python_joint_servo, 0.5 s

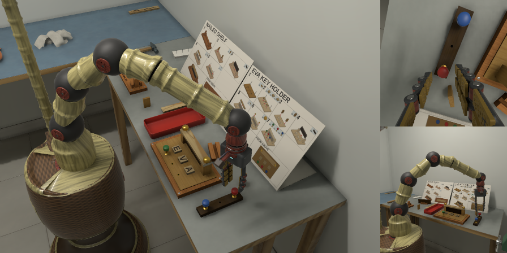R joints 45 20 20 75 1 62 -69, 503 -468 97, 4 -3 -100, -40 92 -4, 44. Torso joints 98. Base. Camera 44 -1112 1073, 30 67 -68, 91 -42 0
arm.servo_j([0.786, 0.352, 0.346, 1.307, 0.011, 1.083, -1.203])
arm.gripper.move(0.044)
torso.move(0.098)
base.move(0.000, 0.000, 0.000)

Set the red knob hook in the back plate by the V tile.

arm.servo_j([0.781, 0.425, 0.321, 1.237, 0.009, 1.160, -1.204])
